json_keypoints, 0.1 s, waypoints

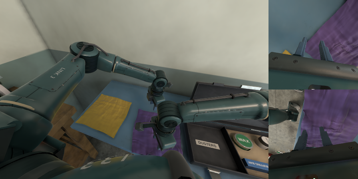R 300 -10 81, 0 -1 -100, 84 55 0, 36. L 496 48 78, 10 1 -99, -81 -57 -9, 36. Base. Head 20 41. Camera 108 29 530, 71 26 -66, 35 -94 0
{"right": {"points": [299.2, -9.2, 201.4, 276.4, -25.4, 81.4, 323.2, 5.2, 81.4]}, "left": {"points": [483.4, 46.6, 197.5, 473.3, 32.1, 75.6, 518.7, 64.2, 80.8]}, "base": [0.0, 0.0, 0.000], "head": [0.352, 0.720]}

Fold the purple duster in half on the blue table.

{"right": {"points": [297.2, -0.3, 200.4, 272.0, -12.3, 80.4, 323.3, 9.7, 80.4]}, "left": {"points": [484.6, 57.6, 196.7, 475.1, 40.7, 75.0, 514.7, 79.9, 79.4]}, "base": [-0.2, -0.2, 0.000], "head": [0.350, 0.720]}
